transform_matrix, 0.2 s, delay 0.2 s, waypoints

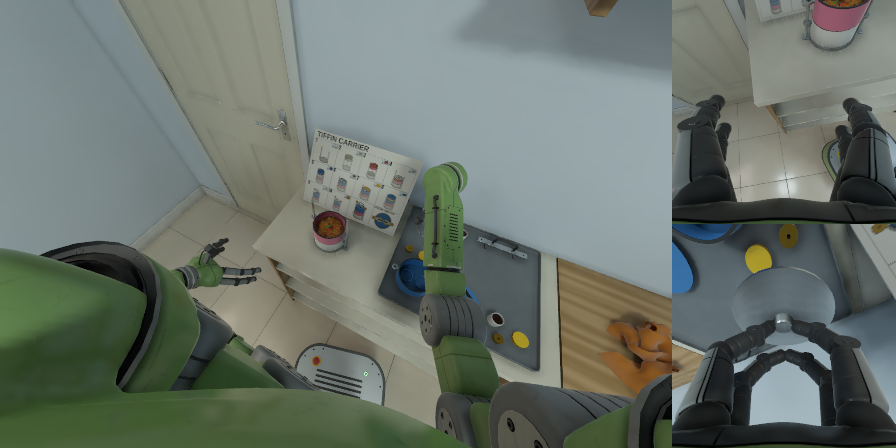R 590 -230 157, 24 -31 -92, 76 65 -1, 16, tips 19 -16 146, 18 16 146, -18 7 143, -18 -4 142. L 329 375 134, 69 -24 -68, -44 -89 -13, 126, tips 18 74 147, 18 -74 147, -18 -74 147, -18 74 147. Base. Camera 102 15 770, 55 12 -83, 21 -98 0
right matrix: -0.598 0.763 0.243 0.590 0.700 0.646 -0.305 -0.230 -0.390 -0.013 -0.921 0.157; gripper: 0.016; thumb: 0.019 -0.016 0.146; index: 0.018 0.016 0.146; middle: -0.018 0.007 0.143; ring: -0.018 -0.004 0.142
left matrix: 0.577 -0.440 0.688 0.329 -0.387 -0.889 -0.244 0.375 0.719 -0.126 -0.683 0.134; gripper: 0.126; thumb: 0.018 0.074 0.147; index: 0.018 -0.074 0.147; middle: -0.018 -0.074 0.147; ring: -0.018 0.074 0.147
base: 0.000 0.000 0.000

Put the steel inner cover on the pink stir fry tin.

right matrix: -0.678 0.689 0.258 0.603 0.636 0.725 -0.266 -0.139 -0.370 -0.016 -0.929 0.207; gripper: 0.001; thumb: 0.018 0.000 0.140; index: 0.019 -0.007 0.136; middle: -0.018 -0.006 0.136; ring: -0.018 0.007 0.136
left matrix: 0.576 -0.440 0.689 0.329 -0.387 -0.889 -0.244 0.375 0.720 -0.126 -0.683 0.133
base: 0.000 0.000 0.001
